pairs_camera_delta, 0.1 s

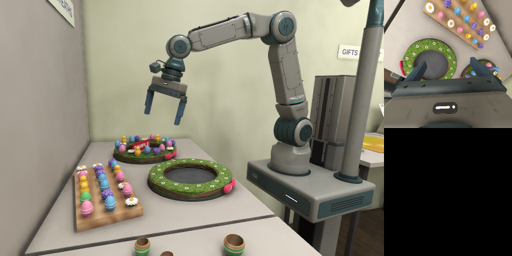R -100 -40 731, -26 95 19, -87 -31 37, 110. Base. Camera 358, 3 -98 -19

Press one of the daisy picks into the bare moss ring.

position x=-19 y=+58 z=-41 rotation rx=-5.3 ry=-5.4 rz=-3.6 | base forward=+0 left=+0 turn_left=+0.0
